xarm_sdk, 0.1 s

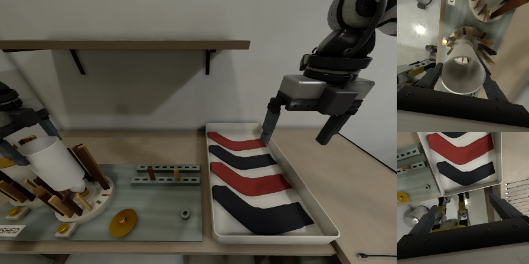R 353 -197 375, 0 0 -100, 0 -100 0, 110. L 388 437 302, 0 -1 -100, 100 2 0, 84. Base. Camera 128 2 547, 82 2 -58, 2 -100 0
right.set_servo_cartesian([352.9, -196.6, 375.4, -180.0, 0.0, 0.0])
right.set_gripper_position(850)
left.set_servo_cartesian([387.6, 437.2, 302.4, -179.8, 0.4, 91.0])
left.set_gripper_position(646)
base.move(0.0, 0.0, 0.0)

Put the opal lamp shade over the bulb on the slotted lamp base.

right.set_servo_cartesian([352.8, -196.7, 375.4, -180.0, 0.0, 0.0])
left.set_servo_cartesian([400.1, 448.4, 273.3, -180.0, 0.0, 90.9])
left.set_gripper_position(620)
base.move(-0.1, 0.1, 0.0)
